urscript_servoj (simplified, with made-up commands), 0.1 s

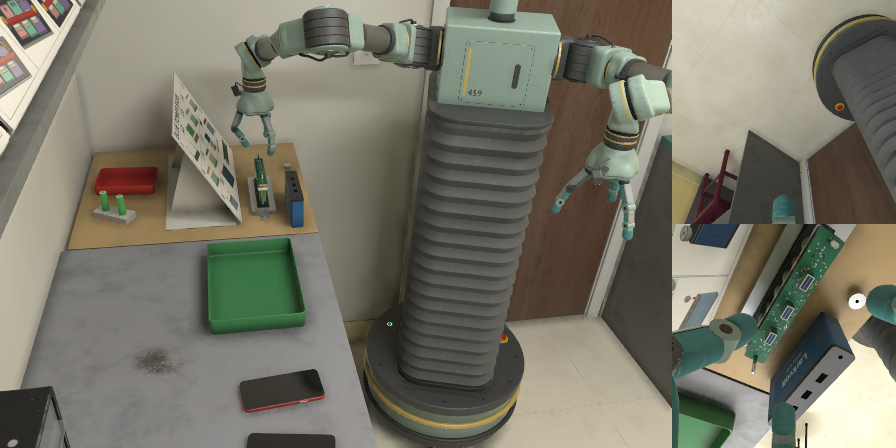R joints 112 24 101 114 58 75 -84, 193 -595 166, 0 0 -100, -32 95 0, 84, tips 0 -27 147, 53 31 147, -54 31 147. L joints 98 36 -86 91 -126 122 -76, 534 198 258, 0 0 -100, 0 -100 0, 142, tips 0 82 147, 71 -41 147, -71 -41 147. Torso joints 482. Base. Camera 1709 -179 929, -83 -11 -54, -15 99 3
right: servoj([1.9529, 0.4184, 1.7711, 1.9949, 1.0076, 1.3105, -1.4574])
right: rq_move(104)
right: set_thumb([0.000, -0.027, 0.147])
right: set_index([0.053, 0.031, 0.147])
right: set_middle([-0.054, 0.031, 0.147])
left: servoj([1.7058, 0.6341, -1.4968, 1.5936, -2.1947, 2.1310, -1.3334])
left: rq_move(0)
left: set_thumb([0.000, 0.082, 0.147])
left: set_index([0.071, -0.041, 0.147])
left: set_middle([-0.071, -0.041, 0.147])
set_torso([0.482])
set_base([0.000, 0.000, 0.0000])

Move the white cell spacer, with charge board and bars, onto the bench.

right: servoj([1.8778, 0.4484, 1.8547, 1.9879, 1.1131, 1.2750, -1.4837])
right: rq_move(105)
right: set_thumb([0.000, -0.026, 0.147])
right: set_index([0.052, 0.030, 0.147])
right: set_middle([-0.053, 0.031, 0.146])
set_base([0.000, 0.000, 0.0004])
